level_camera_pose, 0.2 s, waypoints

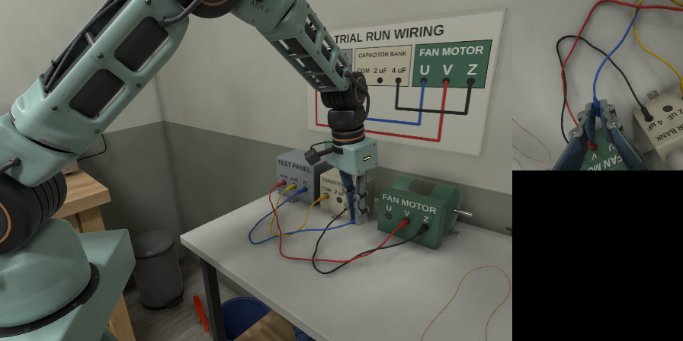R 199 361 645, 14 99 7, -42 -1 91, 10. Base. Camera 447, -3 35 94, 100 8 0
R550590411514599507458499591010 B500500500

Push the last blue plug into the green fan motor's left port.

R560593414513599511438500579000
